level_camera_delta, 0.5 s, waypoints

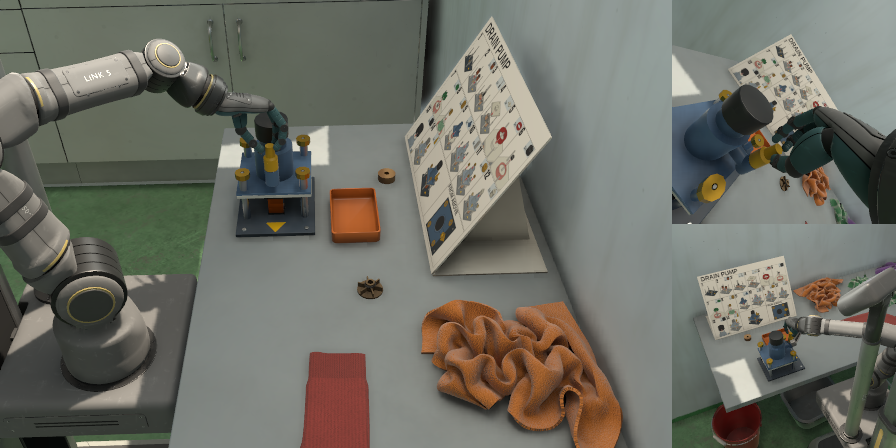R -121 639 988, 27 96 -6, 94 -25 22, 13, tips 10 27 103, 22 52 105, 3 53 105. Base. Camera 809, -1 63 77, 100 1 0

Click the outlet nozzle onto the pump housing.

R498486500500500499523t503487502i496512500m501512500 B500500500
